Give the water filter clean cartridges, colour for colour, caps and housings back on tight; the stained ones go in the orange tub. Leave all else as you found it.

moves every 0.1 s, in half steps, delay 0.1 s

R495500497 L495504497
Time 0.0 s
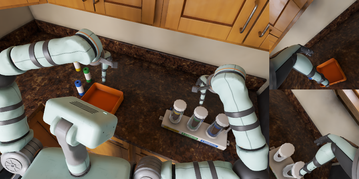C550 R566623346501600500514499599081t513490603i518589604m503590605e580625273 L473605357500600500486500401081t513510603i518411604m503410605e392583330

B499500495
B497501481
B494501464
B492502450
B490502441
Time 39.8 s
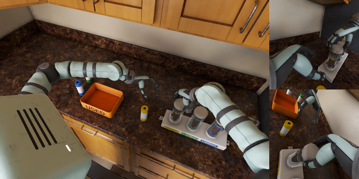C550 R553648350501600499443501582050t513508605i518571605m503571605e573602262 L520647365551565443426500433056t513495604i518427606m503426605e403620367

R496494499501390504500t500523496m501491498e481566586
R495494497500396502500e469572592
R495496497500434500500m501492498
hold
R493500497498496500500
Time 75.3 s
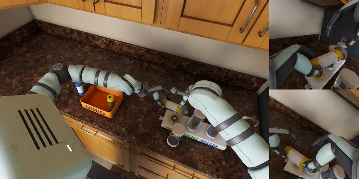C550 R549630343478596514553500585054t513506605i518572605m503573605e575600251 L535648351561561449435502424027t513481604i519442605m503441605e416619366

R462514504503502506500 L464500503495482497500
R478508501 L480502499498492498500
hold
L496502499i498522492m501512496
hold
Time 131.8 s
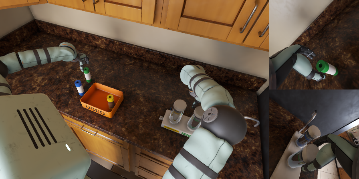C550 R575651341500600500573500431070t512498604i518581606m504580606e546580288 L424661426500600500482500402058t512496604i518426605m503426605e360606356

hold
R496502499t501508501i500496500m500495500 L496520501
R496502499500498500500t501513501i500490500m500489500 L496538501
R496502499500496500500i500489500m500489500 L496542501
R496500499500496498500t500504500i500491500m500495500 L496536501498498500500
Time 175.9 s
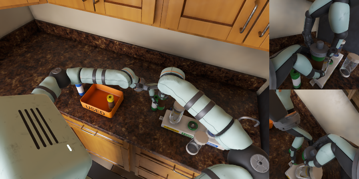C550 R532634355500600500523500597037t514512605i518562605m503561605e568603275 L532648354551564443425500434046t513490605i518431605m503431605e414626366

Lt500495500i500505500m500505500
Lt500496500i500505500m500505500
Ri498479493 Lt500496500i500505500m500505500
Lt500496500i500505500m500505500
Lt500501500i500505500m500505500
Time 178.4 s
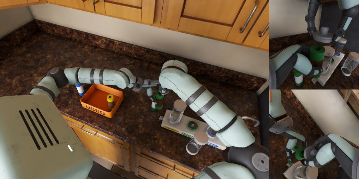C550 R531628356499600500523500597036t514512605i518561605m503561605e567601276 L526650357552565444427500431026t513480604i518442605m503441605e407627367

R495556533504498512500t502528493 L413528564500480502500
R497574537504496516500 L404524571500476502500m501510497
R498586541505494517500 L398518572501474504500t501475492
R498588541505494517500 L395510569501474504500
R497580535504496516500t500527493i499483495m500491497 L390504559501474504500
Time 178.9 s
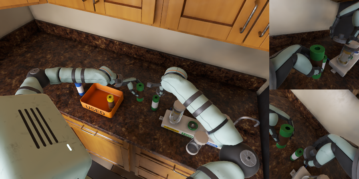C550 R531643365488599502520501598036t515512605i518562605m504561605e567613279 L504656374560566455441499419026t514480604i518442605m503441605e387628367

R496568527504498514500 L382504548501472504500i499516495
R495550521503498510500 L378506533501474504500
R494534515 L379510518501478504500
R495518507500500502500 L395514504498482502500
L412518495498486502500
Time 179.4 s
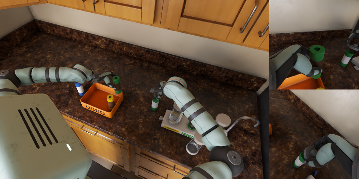C550 R531660373477597503517500599036t514512605i517562605m503561605e566625282 L473658386567569472463498407026t513481604i517443605m504441605e360623357

R498502498 L436524493500490502500
L459524494500494500500
L479516497
hold
hold
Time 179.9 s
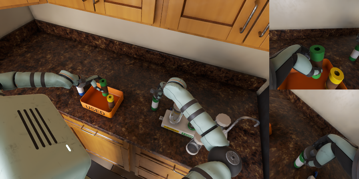C550 R531660373477597503517501599036t514512605i517562605m503561605e566626282 L459662385569569477471497404026t513481604i517443605m504441605e349621350

hold
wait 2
L496504501
hold
Rt500526493
hold
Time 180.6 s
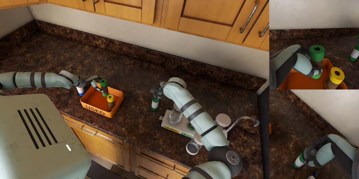C550 R531660373477597503517501599036t514512605i517562605m503561605e566626282 L459663385568569477471497404026t513481604i517443605m504441605e349621350

hold
R496510501 L498510498502498502500
R496520503502500500500 L497518496502496502500e520518515
R496520503 L497520496502496500500e516516514
R496514499 L497522496504498499500
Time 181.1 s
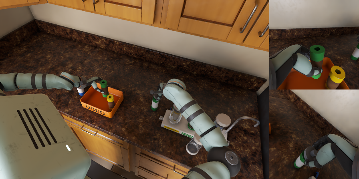C550 R531663374477597504517500599037t512512604i517561605m503561605e566628282 L459666385568570479473498404026t513481604i517443605m504441605e350622350

R494510499 L496534499502498500500
R492502499 L496542499
R490502500 L496548499
R488502500500500498500 L496546501
R488502500498500486500 L496538501
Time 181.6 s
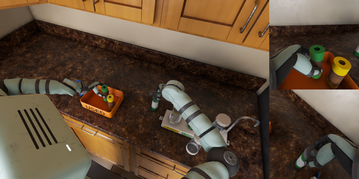C550 R529665374477597504517500599037t512512604i517561605m503561605e565629282 L459676384569570480474499404026t513481604i517443605m504441605e351630350

R488504500494498473500 L496528499
R488504500493500467500 L496516499
R490506500495500466500
R496506499497500480500
R498506500
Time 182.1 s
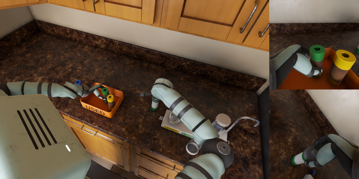C550 R529666374501600500517500599037t512512604i517561605m503561605e562625288 L459680384569570481474499404026t513481604i517443605m504441605e351633350

R500506500500500498500t503527494
R498506498
hold
hold
R496488499 Lt502481495i500512497m500508497
R498470500 Lt500493499i500504499m500503499
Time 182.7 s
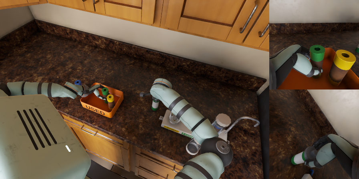C550 R529666374503600500517500599037t512512604i517561605m503561605e561625288 L459680384569570481474499404026t513481604i517443605m504441605e351633350

R509456505500502500500 Lt500501500i500499500m500499500
R524450509500504500500 Lt500501500i499498500m500498500
R551450518500506500500 Lt500501500i499498500m500498500
R577450525500510500500 Lt500501500i500498500m500497500
R595454524500512500500 Lt500505499i500494500m500494500
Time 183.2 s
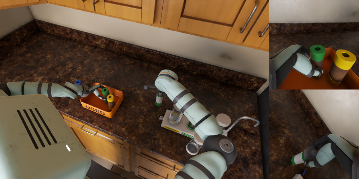C550 R536655376502600499520500598037t513512605i517561605m503561605e561619288 L459680384569570481474499404031t513483605i517440605m504440605e351633350

R604458519500512500500 Lt499510499i500489500m500490500
R599466501502514500500 Lt499511500i500488500m500489500
R590472482502514498500
R577478460500512498500
R560484440500512500500 L496500499
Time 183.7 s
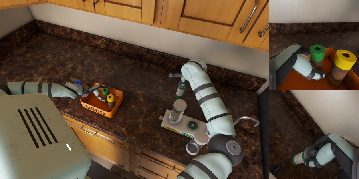C550 R565644378502600499532500595037t513512605i517561605m503561605e565614283 L459680384569570481474499404055t512494604i517427605m503427605e351633350

R542492417500512498500e546490418 L496488499
R529498397500512498500 L496470499
R513506389500512500500 L496452499
R502516394498510500500 L496442499
R495524416498508500500 L496440501
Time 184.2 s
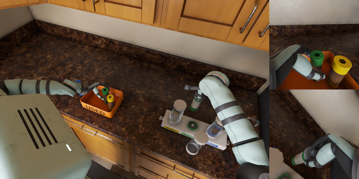C550 R575643353502600500543499590037t513512605i517561605m503561605e576611257 L459671384568570481474499403056t512496604i517427605m503426605e350626350

R493532438498506500500 L496444501
R492536463498504502500 L496456501
R493532483 L496470501
R493520495 L494484501
hold
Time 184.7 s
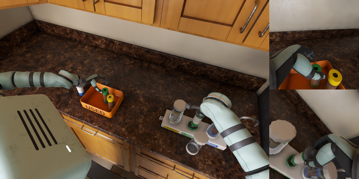C550 R575651341502600499546500589037t513512605i517561605m503561605e578612248 L459659384568570481474499403056t512496604i517427605m503426605e349619349

hold
hold
R498508502498500502500
R499514504497502507500
R498514502
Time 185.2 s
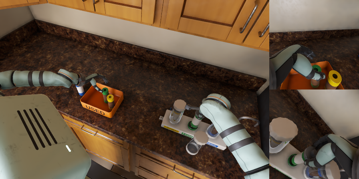C550 R575653341500600498546501589037t513512605i517561605m503561605e578613249 L459658384569570481474499404056t512496604i517427605m503426605e349619349

R496512501
R496514499
R496514499
R496512499t504527493
R494510499
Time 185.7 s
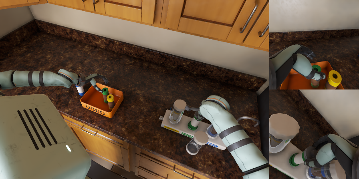C550 R576656341499600498547503588037t513512605i517561605m503561605e578614249 L459658384569570481474499404056t512496604i517427605m503426605e349619349

R494508499
R496506501
hold
Rt501527494
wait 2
R496500499
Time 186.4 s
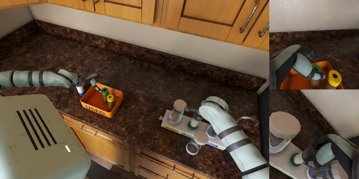C550 R575657342499600498547503588037t515512605i517561605m503561605e578615249 L459658384569570481474499404056t512496604i517427605m503426605e349619349

hold
hold
Rt500527493m501492498
R496500499
hold
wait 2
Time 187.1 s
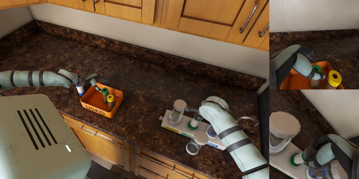C550 R575657341499600498547503588037t513512604i517561605m503561605e578615249 L459658384569570481474499404056t512496604i517427605m503426605e349619349

Rt501519496i500488497m501494498
Rt500506500i500497500m500498500
Rt500499500i500501500m500501500
Rt500499500i499501500m500501500
Rt500499500i499502500m500502500
Rt500498500i500502500m500503500
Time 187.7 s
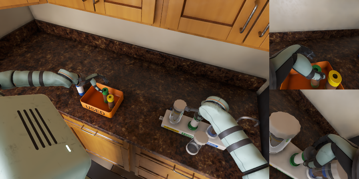C550 R575657341499600498547502588041t513509604i517563605m503563605e578615249 L459658384569570481474499404056t512496604i517427605m503426605e349619349

Rt500497500i500505500m500507500
Rt500498500m500505500
Rt500501500
hold
hold
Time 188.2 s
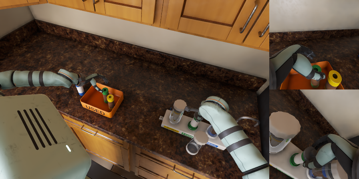C550 R575657341499600498547503588048t513507605i517568605m503569606e578615249 L459658384569570481474499404056t512496604i517427605m503426605e349619349

R496498499
R496494499
R491482495502500498500
R489474494504500497500
R491482495t500501500
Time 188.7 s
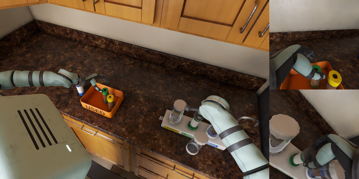C550 R575654341500600499547501588047t513508605i517568605m503569606e578614249 L459658384569570481474499404056t512496604i517427605m503426605e349619349

hold
Rt500501500
hold
Rt500504500i500497500m500496500
Rt500509500i500491500m500491500
Rt500512500i500488500m500488500
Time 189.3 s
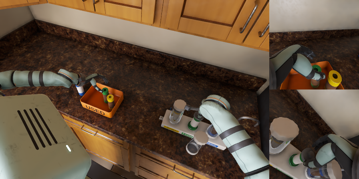C550 R575653341500600500547501588044t513511605i517567605m503567606e578613248 L459658384569570481474499404056t512496604i517427605m503426605e349619349

Rt500501500i500499500m500499500
Rt500508499i500495499m500497499
Rt500501500i500497500m500497500
Rt500504500
Rt500502500i500499500m500499500
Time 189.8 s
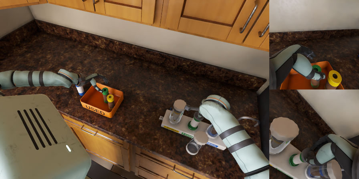C550 R575653341500600499547501588025t513520604i517557605m503558605e578613248 L459658384569570481474499404056t512496604i517427605m503426605e349619349

Rt501514497i500493498m500496498
Rt500502500i501500500m500499500
Rt500505499i500496500m500497500
R496502499502500498500t499495501i500503501m500501501
R496504501
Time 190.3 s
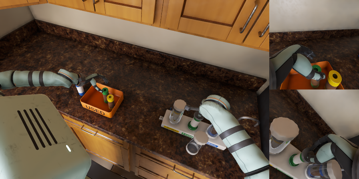C550 R575653341500600500547500588015t513526604i518554605m503555605e578613248 L459658384569570481474499404056t512496604i517427605m503426605e349619349

R496508501
R496512499
R496516499
R496522499
R496526499
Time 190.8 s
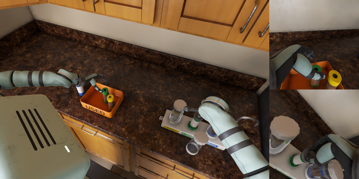C550 R575654341501600501547499588020t513523604i517556605m503556605e578614248 L459658384569570481474499404056t512496604i517427605m503426605e349619349

R498530498
R498534498
R498538500t500498501
R498538500i501500501
Rt500502500i500499500m500499500
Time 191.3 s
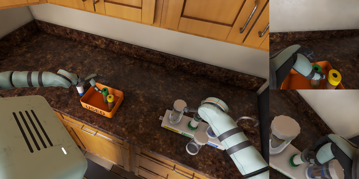C550 R574655341501600502547498588020t513524604i517556605m503556605e578614248 L458658384569570481474499404056t512496604i517427605m503426605e349619350

Rt501507499i500495499m500497499
Rt501512497i500492498m500496499
R498534500496498501500t501511497i500493498
R500516500t501501501i500503501m500506501
R500496502t500482503i500519503m500519502
R498472500500498500500t500471502i500528502m500524502
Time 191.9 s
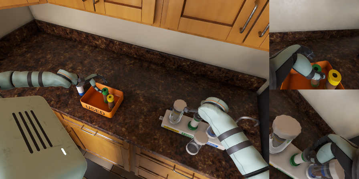C550 R574655341500600500546500589010t513529602i517551603m503553604e578614248 L459658384569570481474499403056t512496604i517427605m503426605e350619350

R495456493502496500500t500471501i500526500m500521501
R490458475500494498500t500483499i500514498m500512499
R487468457500492498500i500504499
R486484433500490500500
R483498416500488502500
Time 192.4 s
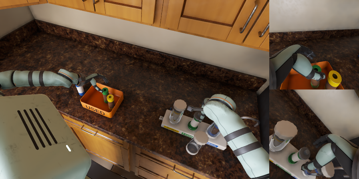C550 R574646336501600500542499591068t513499604i518580605m503579605e578610243 L459658384569570481474499404056t512496604i517427605m503426605e349619350

R483510414500486502500
R485522425498488500500
R488528449498492500500 L496504501
R492528473
R494518489498498500500
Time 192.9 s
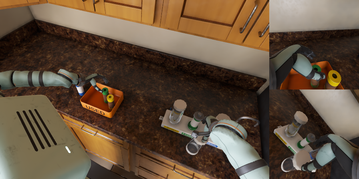C550 R571650316501600501532499595068t512499604i518580605m503580605e575603220 L459658384569570481474499404056t512496604i517427605m503426605e349619350

hold
hold
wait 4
R494502501
hold
hold
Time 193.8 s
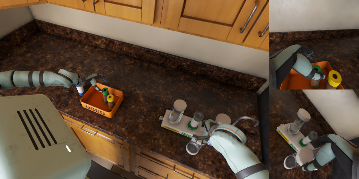C550 R571652315501600500532500595068t512499604i518580605m503580605e575603220 L459659384569570481474499404056t512496604i517427605m503426605e349619350

R494504501
R494516501
R492530499
R494536499
R494532501
R494520501
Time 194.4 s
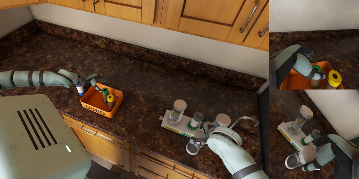C550 R571657315500600500532500595068t512499604i518580605m503580605e575605221 L459659384569570481474499404056t512496604i517427605m503426605e349619350

hold
hold
hold
Rt500506500i500494500m500495500
hold
Rt500506500i500494500m500495500
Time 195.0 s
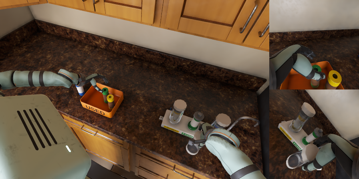C550 R571659315500600500532500595064t513501604i517577605m503578605e575606221 L459659384569570481474499404056t512496604i517427605m503426605e349619350

Rt500506500i500494500m500495500
Rt500506500i500494500m500495500
Rt500502500i500494500m500495500
Rt500500501i500499500m500495500
Rt500505500i500497500m500499500
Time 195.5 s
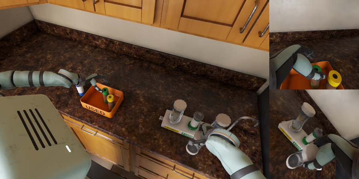C550 R571659315500600500532500595053t513505604i518571605m503571605e575606221 L459659384569570481474499404056t512496604i517427605m503426605e349619350

Rt501517499i500492500m500497500
Rt502528496i500485498m500495499
R494490499500498500500t502529495i500482498m500492499
R496472499500496500500t502528495i499481497m501490498
R496448503500486500500
R495422505500472500500
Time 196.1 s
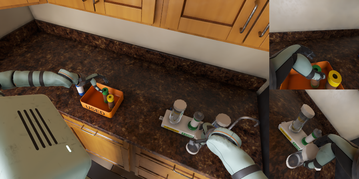C550 R571656315500600500530500595050t513508604i518571605m503570605e575605220 L459659384569570481474499404056t512496604i517427605m503426605e349619350

R496402511500458500500
R499390520500444500500
R501386534500436502500
R501388548500432502500
R503406560500436500500e511508614
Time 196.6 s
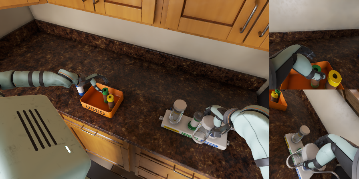C550 R572630319500600500488500599050t513507604i517570605m503570605e576603226 L459658384569570481474499403056t512496604i517427605m503426605e349619350

R505430570500444500500e499500624
R504456568502456500500
R503486560502470498500
R503508544500480498500
R500524524500488498500
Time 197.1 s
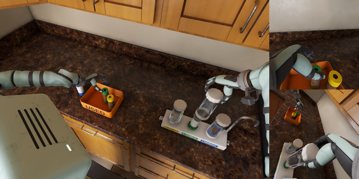C550 R574613337500600500443500582050t513507604i517570605m503570605e575602256 L459659385568570481474499403056t512496604i517427605m503426605e349619350

R497526509502494500500
R498514500
hold
R496500499500502498500
R494500499
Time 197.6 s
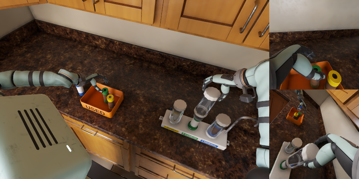C550 R575617341500600500438499578050t513507604i517570605m503570605e574605261 L459658384568570481474499404056t512496604i517427605m503426605e349619349

hold
R495508497
R497520496498500500500
R497540496498488502500
R498560498500470502500
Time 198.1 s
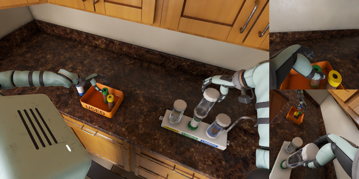C550 R575619341500600500438500579050t513507604i517570605m503570605e575606260 L459659384569570481474499403056t512496604i517427605m503426605e349619350

R496574499500454500500
R496584499500446498500
R496582499500446500500
R493572497500454500500
R493554497500466498500
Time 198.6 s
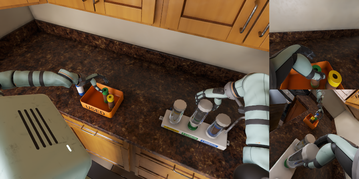C550 R575639341499600499412500547050t513507604i517570605m503570605e574616267 L459659384568570481474499403056t512496604i517427605m503426605e349619350

R495538497500478498500
R495522497500512500500
R495508497498562500500
R495502497498594498500
R496500499500604498500e523490412
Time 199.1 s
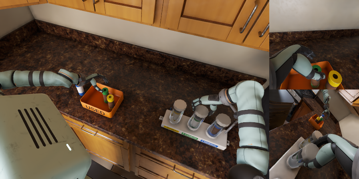C550 R575648340499600499414500550050t513507605i518570605m504570605e575621264 L459659385569570481474499404056t512496604i517427605m503426605e349619350

R496500499502606500500
R498502498502606500500
R498502498500606500500
R496502499500606500500
R496502499500606500500
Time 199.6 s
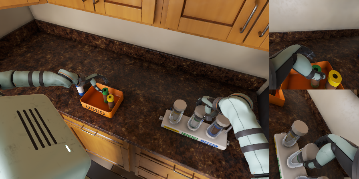C550 R575649341499600500494500600050t512508604i518570605m504570605e579615246 L459659384569570481474499403056t512496604i517427605m503426605e349619349

R496502499500606500500
R496502499498608498500
R496502499498608498500
R496502499500606498500
R496502499500606498500
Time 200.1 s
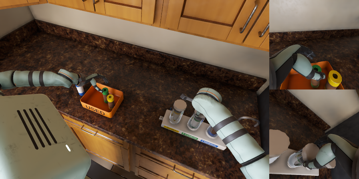C550 R575649341499600500581501559050t513508604i518570605m504570605e576608255 L459659384568570481474499403056t512496604i517427605m503426605e349619350

R496500499498606498500
R496502499498604498500e455452574
R492504499498594498500e438424568
R493502497498578498500e419404563
R495502497500566498500e412420560
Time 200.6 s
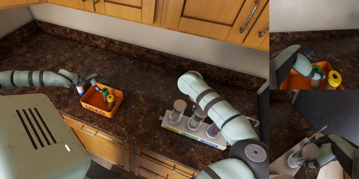C550 R575649341500600500595500468050t513508604i518571605m504571605e564593276 L459658384568570481474499404056t512496604i517427605m503426605e349619350

R496500499502560498500e418450557
R498498498502538498500e453482535
hold
hold
hold
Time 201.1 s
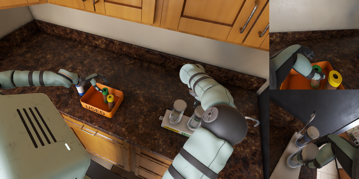C550 R575649341501600500573500432050t513508604i518571605m504571605e546579287 L459659385569570481474499404056t512496604i517427605m503426605e349619350

R496500499500498500500t501521497i500485498m500493499
R498500500500496502500t500507500i500495500m500498500
R498500500500494502500t500499500i500501500m500501500
R496500499500492500500t500499500i500502500m500502500
R496500501500478498500t500499500i500502500m500502500
